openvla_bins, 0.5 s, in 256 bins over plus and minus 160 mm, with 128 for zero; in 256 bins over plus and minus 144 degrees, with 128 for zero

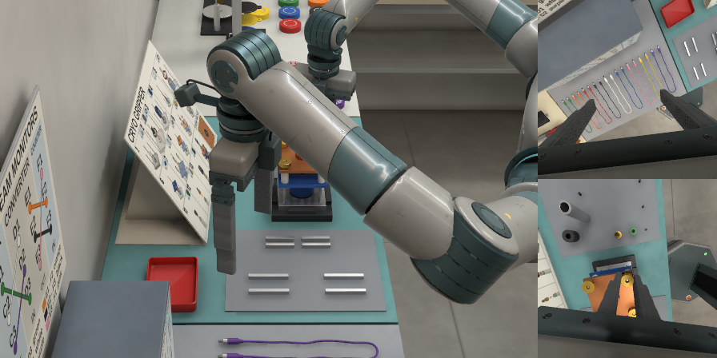R 111 -87 1944, -1 82 58, 95 19 -25, 23. L -32 74 1222, -1 82 58, 34 -54 77, 128. Base. Camera 1979, 1 -82 -58

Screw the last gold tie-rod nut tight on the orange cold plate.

128 128 128 128 101 109 76 128 128 128 128 128 128 255 128 128 128
